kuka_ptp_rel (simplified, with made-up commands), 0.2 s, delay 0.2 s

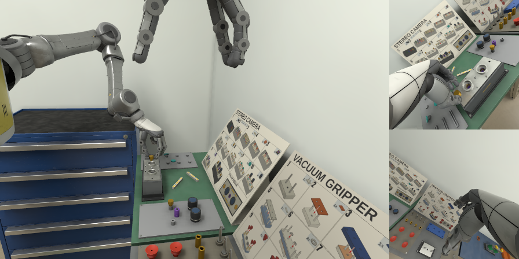R joints 81 84 -40 98 -93 92 -146, 569 -337 498, 0 0 -100, 100 0 0, 104, tips 9 -10 133, 25 112 135, 7 113 135, -11 113 131. L joints 94 70 -136 130 3 -39 115, 530 225 95, -1 -2 -100, -95 31 0, 23, tips 15 -31 135, 26 -70 136, 7 -70 136, -11 -43 71. Torso joints 793. Base. Camera 516 -672 509, 19 93 -32, 98 -19 4

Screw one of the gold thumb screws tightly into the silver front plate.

R: PTP_REL {A1 0.03, A2 0.01, A3 0.01, A4 0.20, A5 -0.01, A6 0.04, A7 0.18}
L: PTP_REL {A1 -0.76, A2 -5.26, A3 4.77, A4 0.38, A5 13.40, A6 -13.38, A7 14.82}
L: GRIP(22.4)
SET_base({forward -0.1, left 0.1, turn_left 0.05})
